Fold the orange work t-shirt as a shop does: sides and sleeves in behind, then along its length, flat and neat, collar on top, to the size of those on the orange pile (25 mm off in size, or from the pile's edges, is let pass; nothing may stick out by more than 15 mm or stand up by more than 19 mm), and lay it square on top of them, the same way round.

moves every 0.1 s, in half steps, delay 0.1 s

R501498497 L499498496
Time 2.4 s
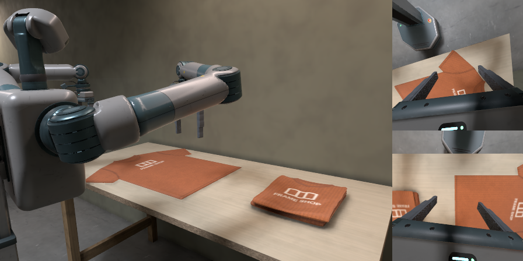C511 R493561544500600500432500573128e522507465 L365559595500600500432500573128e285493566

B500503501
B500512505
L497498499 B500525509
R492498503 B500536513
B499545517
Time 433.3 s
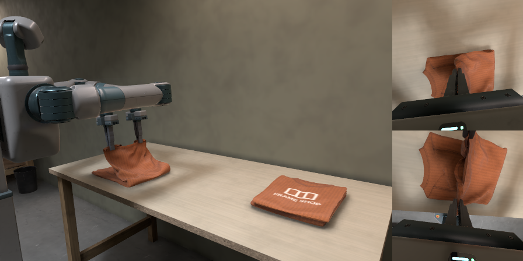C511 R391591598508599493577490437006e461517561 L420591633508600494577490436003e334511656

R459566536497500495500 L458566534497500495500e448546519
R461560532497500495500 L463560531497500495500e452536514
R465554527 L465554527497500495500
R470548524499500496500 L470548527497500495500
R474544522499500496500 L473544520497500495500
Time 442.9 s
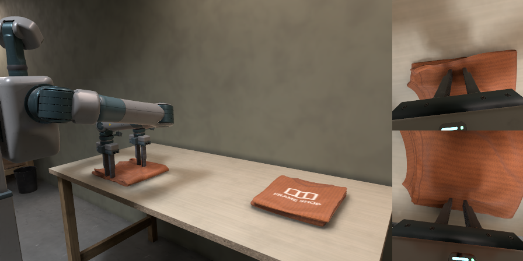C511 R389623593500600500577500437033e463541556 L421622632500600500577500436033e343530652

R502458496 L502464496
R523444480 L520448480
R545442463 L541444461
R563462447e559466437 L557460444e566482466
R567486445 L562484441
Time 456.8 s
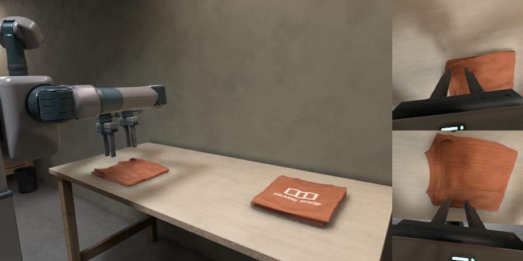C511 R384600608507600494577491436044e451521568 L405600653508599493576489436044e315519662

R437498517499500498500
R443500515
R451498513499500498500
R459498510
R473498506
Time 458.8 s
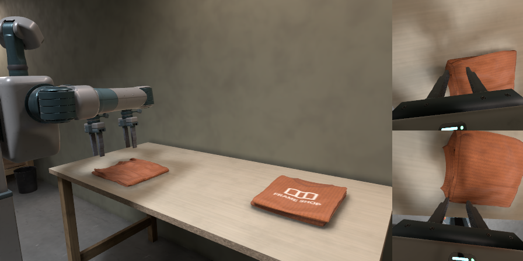C511 R370602613508599492576489436053e437523577 L403601653508599493576489436053e313521663

R479538516498500497500 L473538510
R480542518 L473542510498500497500
R484546515 L477544505
R486546511501500497500 L480548506
R488548508 L486548504
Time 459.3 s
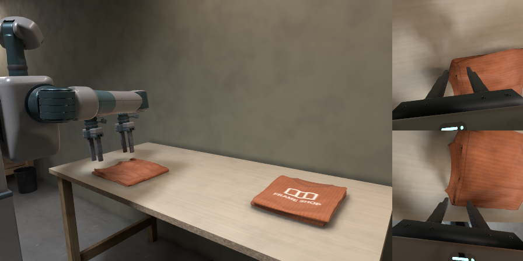C511 R366611617510599491576486437057e430529580 L398610656510599491576486437057e307526663

R493548507 L489548502499500498503e494524499
R496544505 L493542500
R498538501 L494538499
R499530498500498500500 L496532498
R499524498 L499524498
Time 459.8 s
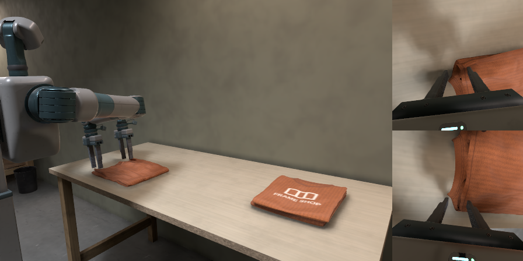C511 R364620618511599491576486437057e427534581 L396620657511599490576485437060e306531663

R499518498 L502516499
R501512497 L501512497
R501506497
hold
hold
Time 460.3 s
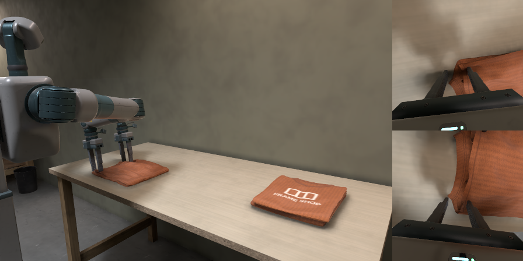C511 R364624618511599491576485437057e426536581 L396623657511599491576485437060e307532663

R499490496 L501492494
R500482493 L505482492
R502484492 L506482491
R503492491 L506490491
R505506492 L505504492
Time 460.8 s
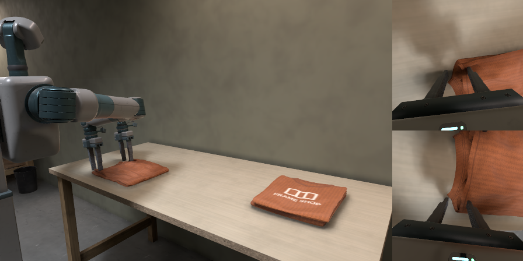C511 R364622617511599491576486437057e427535581 L397622656511599490576485437060e307532663

R504514495500500500497 L504514495500500500494
R502514496 L502514496
R504506495499500498496 L504508495499500498490
R506500494498500497500 L504500495
R506500494498500497495 L506500494498500497495
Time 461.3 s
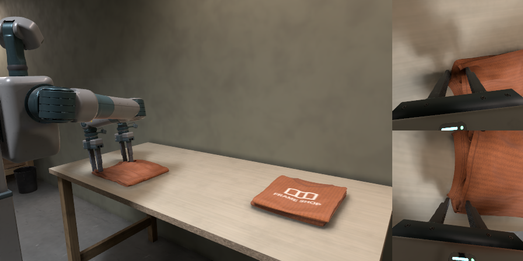C511 R365624617512599490576485437050e427536580 L397623655512599490576485437050e308533662

R506502494498500497500 L506500494498500497500
R507500493498500497495 L506500494498500497496
R506500491498500497500 L507500493498500497500
R506500491498500497496 L507500493498500497495
R506500491495500496500 L506500491498500497500
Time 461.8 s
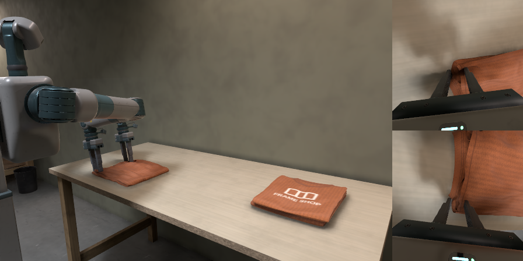C511 R366624616514598489576482438037e427536581 L398624655514598488576482437037e307534662

R507500493495500496495 L505500492497500495495
R507500493495502496500 L505500492497500495500
R506500494497502495495 L506500494497500495495
R506500494 L507500493
R507500493498500497495 L506500494498500497495
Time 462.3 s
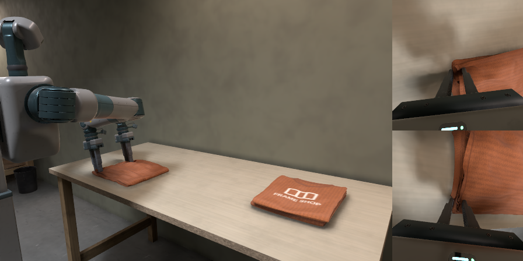C511 R367624615517598486575478438028e425535581 L400623654517598486575478438028e306535662

R507500493498500497500 L507500493498500497500
R506500491498500497496 L505500492496500498496
R506500491 L505500492
R506500491499500498494 L506502494499500498494
R507500493 L506502494
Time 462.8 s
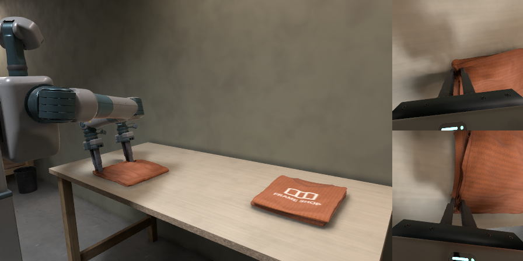C511 R368624614519597485575476438014e425535581 L401623653519597484575476438015e306536662

R507502493498500501493 L505502492500500500492
R507502493498500501493 L505502492501500502492
R507502493 L505504492501500502495
R506502494500500500500
hold
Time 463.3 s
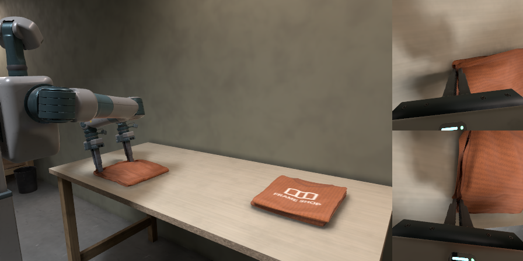C511 R369623613519597484575476438008e426535581 L402623652519597485575476438006e307535662

hold
R502498496 L499500496
R502492496 L501494494
R504484495 L501486494
R503478493 L502480496
R503472493501500502500 L504472495501500502500e506482501
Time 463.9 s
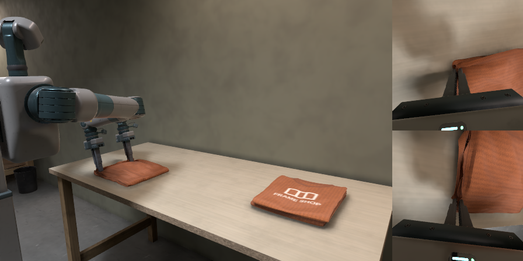C511 R370622613519597484575476438007e427534581 L402622652519597485575476438006e307535662

R503466493 L506466494e513478501
R505460492 L505460492501500502500
R508454490501500502500 L506454491501500502500
R510448489502500503500 L508446490502500503500
R513440487 L511438488
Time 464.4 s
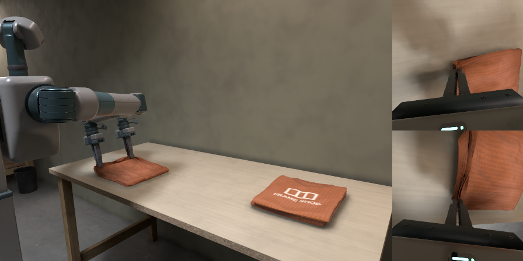C511 R371614612518597485575477438006e431528580 L403614651518597485575477438006e308529663

R518430484502500503500 L518428484502500503500
R522420479502500503500 L523420480502500503500
R527410475503500505500 L527410475503500505500e538446497
R531402470503500505500 L531402470504500507500
R536396467503500505500 L536396467506500506500
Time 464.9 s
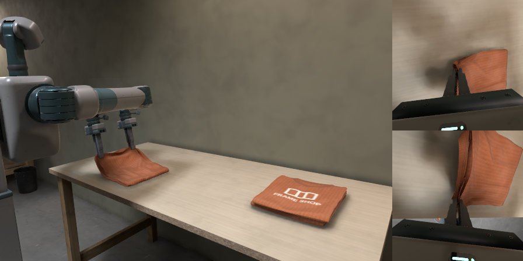C511 R375598609515598488576481437006e440518576 L407598647515598487575480438006e314519662

R539394465503500505500 L539392465506500506500
R538394463503500505500 L539394465504500507500
R538396463504500507500 L539394465504500507500e560434478
R538398463504500507500 L539398465504500507500
R543398463504500507500 L541398461507500507500
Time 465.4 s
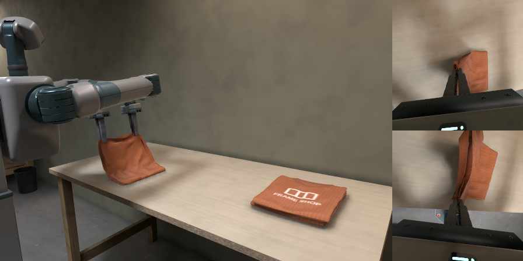C511 R383576602511599492576486437006e452504567 L415576641511599491576486437006e325505659

R543400460504500507500 L543398460507500507500
R543400460504500507500 L545400459507500507500
R541404461504500507500 L541402461507500507500e565438457
R538408463504500507500 L541408464507500507500e563440454
R536414467504500507500 L536414467506500506500e557444456
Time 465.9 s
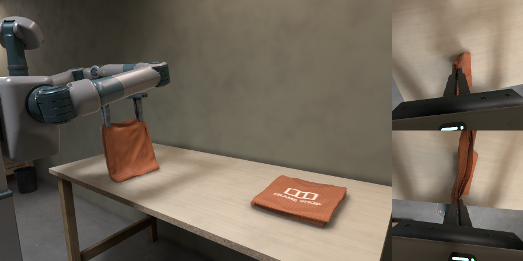C511 R392556594505600496577493436006e462493555 L425556633505600495577493436006e338492651

R531422470503500505500 L529420471505500504500
R525428476502500503500 L524426475505500504500
R520434480502500503500 L520434480
R515440483 L517440482502500503500
R515446483501500502500e513470468 L515446486502500503500
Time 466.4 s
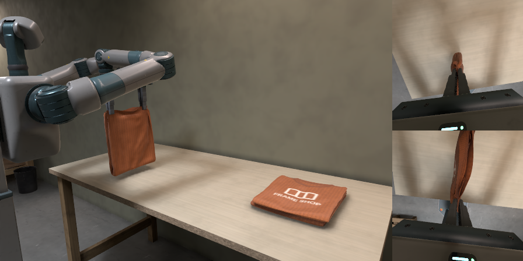C511 R398540589502600498577498436006e468486545 L431540628502600499577498436006e347483643

R512452485501500502500e507460467 L513450487
R510456489501500502500e505452463 L510456489
R508460490e504460469 L508460490503500501500
R505466492501500502500 L505468492
R501478494 L503478493
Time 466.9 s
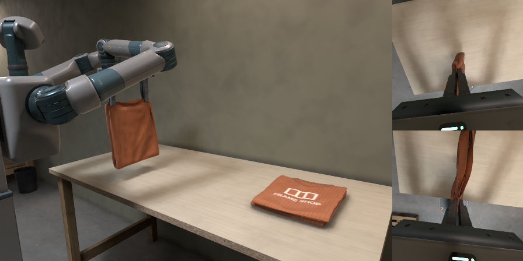C511 R401530587500600499577499436006e469477539 L433530625500600500577500436006e351478639

L501488497
R499496498
hold
hold
hold
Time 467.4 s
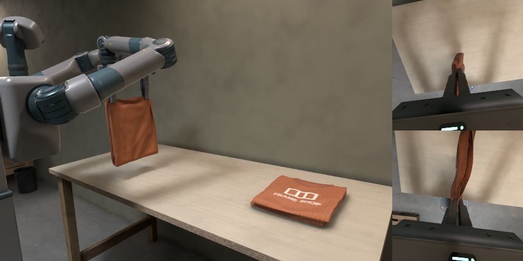C511 R402529587500600500577500436006e469477538 L434529625500600500577500436006e351478638

hold
hold
R496498498 L496498501
hold
R494498499
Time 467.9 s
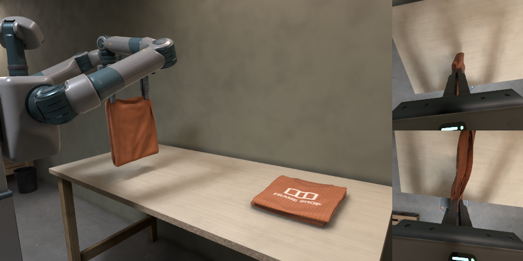C511 R402529586500600500577500436006e469477538 L434529625500600500577500436006e351478638

L497498499
hold
hold
hold
hold
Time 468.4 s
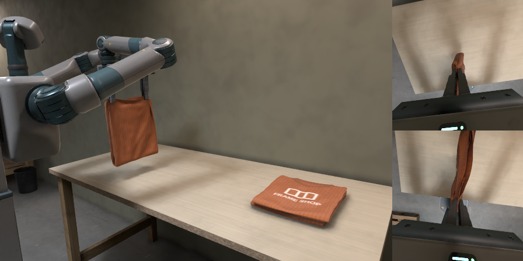C511 R401529587500600500577500436006e468476538 L434529625500600500577500436006e351478638

hold
hold
hold
hold
hold
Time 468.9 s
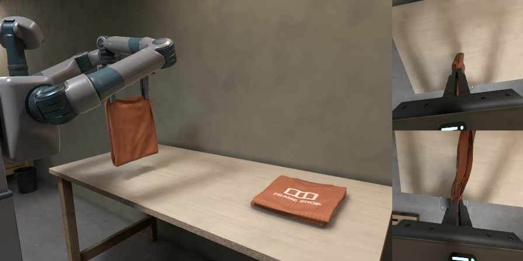C511 R401529587500600500577500436006e468476538 L434529625500600500577500436006e351478638

hold
R501498494500496500500 L496498501500496500500
R506498491500492500500 L491498501500492500500
R508498487500488500500 L489498502500488500500
R509498485500484500500 L487498502500484500500e492494503
R511498483500480500500 L485498503500480500500
R514498481500478500500 L482496502500478500500
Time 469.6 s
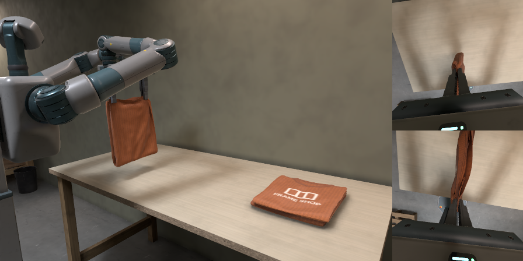C511 R403529585500600500582500442006e470478537 L432529626500600500582500442006e349477639

R516498480500476500500 L479498501500476500500
R518498476500474500500e517502475 L477498501500474500500
R520498475500472500500e516490466 L474498500500470500500
R521498477500470500500e518494465 L471498500500468500500
R522498476500468500500 L469496496500468500500
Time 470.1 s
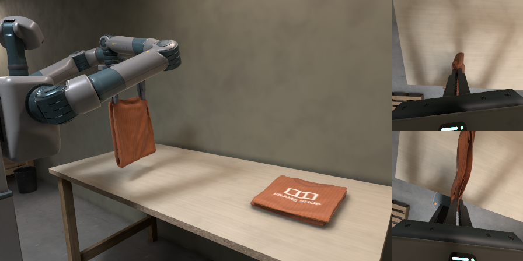C511 R407529581500600500590500457006e473478532 L429529627500600500590500457006e345476641

R524498475500466500500 L466496496500466500500
R527498475500464500500 L465498494500464500500
R526498478500464500500e519510471 L466498491498464501500
R528498477499462498500e516498463 L462498489498462501500
R528498477499462498500e515498464 L461498485500462500500e473484506
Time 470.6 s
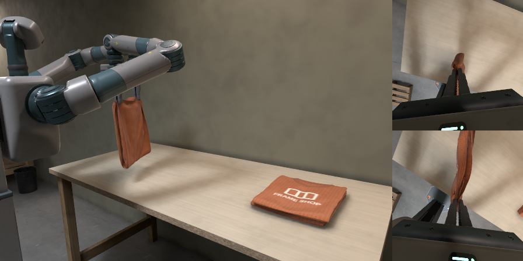C511 R413529576500600500599500483006e478480524 L422529626500600500599500483006e338473644

R528498477499460498500e518510469 L459498484500460500500e470482505
R527498480500460500500e517508467 L459496481500460500500
R528498481500460500500e515502464 L457498478498460501500
R528498484500460500500e514502467 L459498477500460500500
R526496485500460500500 L458498472500460500500
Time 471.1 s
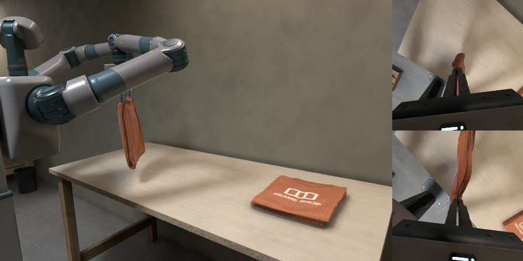C511 R419529572500600500599500512006e481480517 L413529622500600500599500512006e330469644

R525498486500462500500 L457498471500460500500
R525498486499462498500e512510478 L458496468498462501500
R524498489499462498500e507498474 L458498465498462501500
R521498491499462498500e508498476 L460498464498462501500
R518498491500464500500 L460496464500464500500
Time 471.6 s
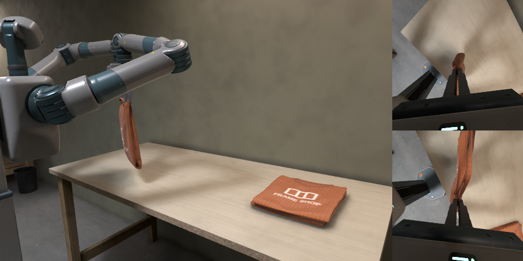C511 R425529570500600500592500540006e484481511 L405529616500600500592500540006e324465644

R516498492500466500500 L463498462500464500500
R514498493500466500500e507506486 L463498462500466500500
R513498494500468500500e502492482 L466498462498468501500
R511498495500470500500e501492483 L469498463498470501500
R509496496500472500500 L472498464498472501500
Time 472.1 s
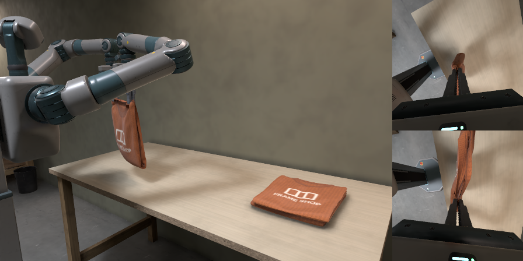C511 R429529568500600500580500560006e485481509 L398529609500600500580499560006e320461643

R508498497500474500500 L474498467500474500500e490480488
R506498498500478500500 L476498470500478500500e492480488
R503498498502480499500 L480496473500480500500e493482490
R503498498502482499500 L482498476500482500500e497488492
R501498497499486498500 L484498479500486500500e498490494
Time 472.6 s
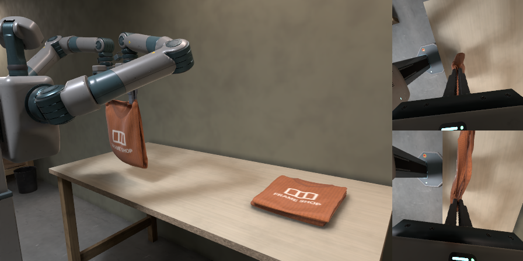C511 R431529568500600500567500575006e486482507 L393529602500600500567500575005e317456640

R501498497499490498500 L489498486500490500500e499494496
hold
R499498498500498500500
hold
hold
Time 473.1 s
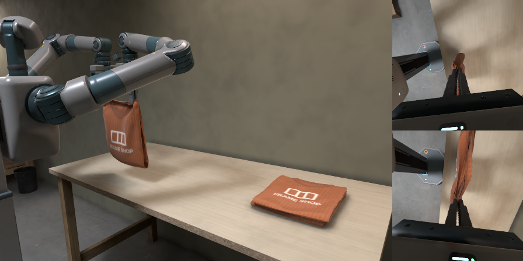C511 R431529568500600500562500578006e486483507 L392529600500600500562500578005e317455639

R497498499
hold
hold
hold
hold
hold
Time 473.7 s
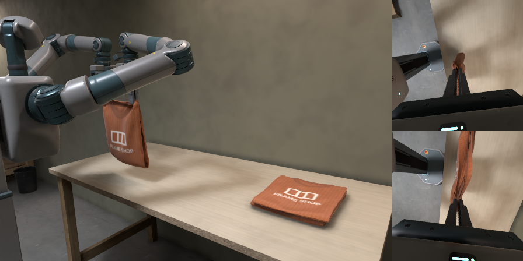C511 R431529568500600500562500578006e486483507 L392529600500600500562500578005e317455639

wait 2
B500499500
B500495500
B501488500
B502482500
B502476500
B503470500
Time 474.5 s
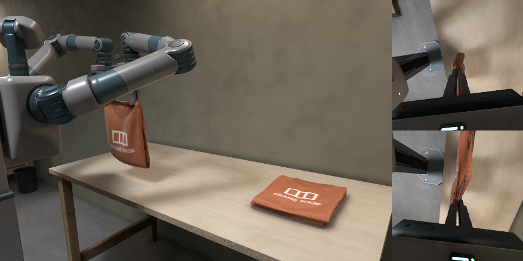C511 R434529566500600500562500578006e489483505 L395529598501600500562500578005e321455637

B503465500
B503460500
B504455500
B505450501
B505446501
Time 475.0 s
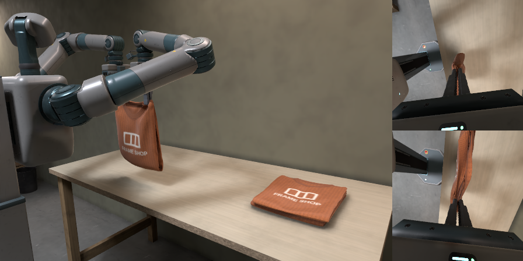C511 R454529553500600500562500578006e511483490 L414529584500600500562500578005e342455623

B505442500
B505439500
B506436500
B506433500
B506431500
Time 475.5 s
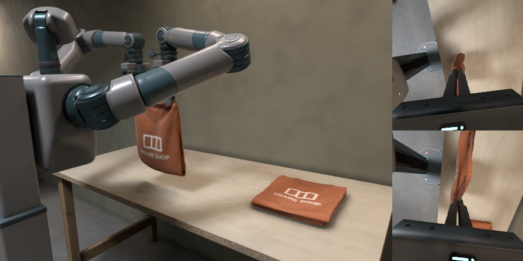C511 R482529534500600500562500578006e540483471 L442529566500600500562500578005e371455603

B506429500
B506428500
B507428501
B507428500
B506428500
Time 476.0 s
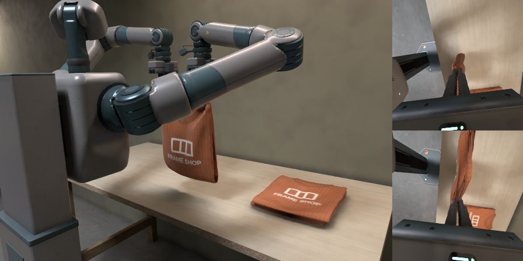C511 R515529512500600500562500578006e573483450 L475529544500600500562500578005e404455581

B506429500
B506431500
B506433500
B506435501
B506438501
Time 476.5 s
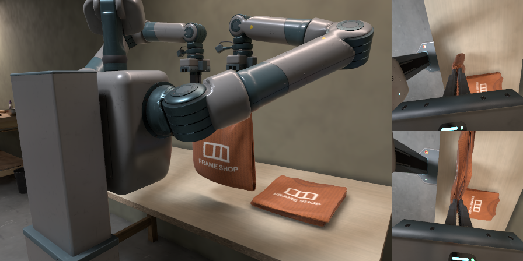C511 R547529491500600500562500578006e605483429 L508529523500600500562500578005e435455560

B505442500
B504446500
B504450500
B504455500
B504460500
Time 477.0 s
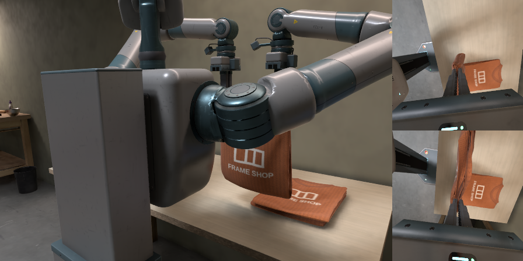C511 R572529474500600500562500578006e629483413 L533529506500600500562500578005e459455544

B503465500
B503470500
B502476500
B502482500
B501488500
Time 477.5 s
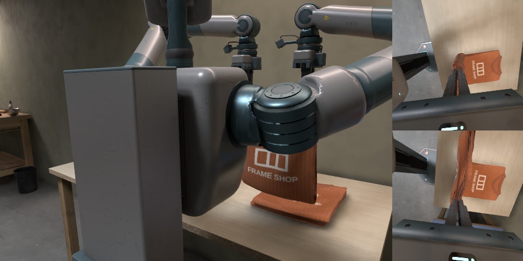C511 R587529465500600500562500578006e642483405 L547529497500600500562500578005e472455536

B500494500
hold
hold
hold
hold
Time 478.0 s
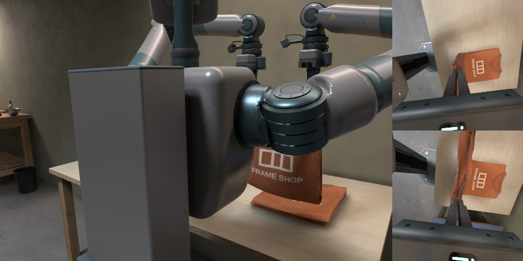C511 R588529464500600500562500578006e643483403 L548529496500600500562500578005e473455535

hold
hold
hold
hold
hold
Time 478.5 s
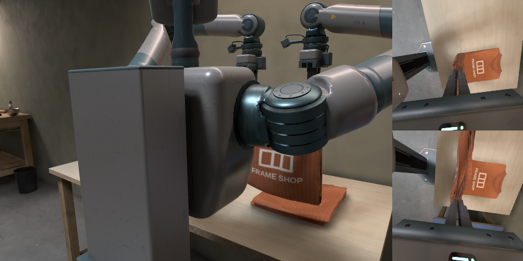C511 R588529464500600500562500578006e643483403 L549529495500600500562500578005e474455535

hold
hold
R493500490 L493502490
R490504480 L489504479
R487506473 L486506471
R486508468 L484508468500498500500
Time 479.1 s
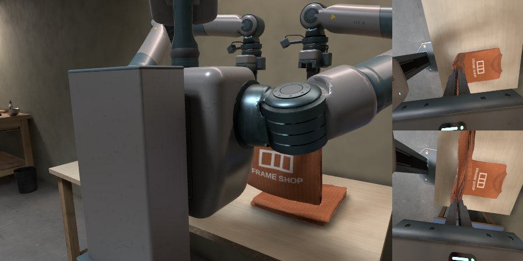C511 R587529462500600500562500578006e643483402 L548529494500600500562500578005e474454535

R486510468 L485510467
R485512469500498500500 L485512467
R486514471 L486514468
R488516470 L485516469
R489518472 L489518472e510496493
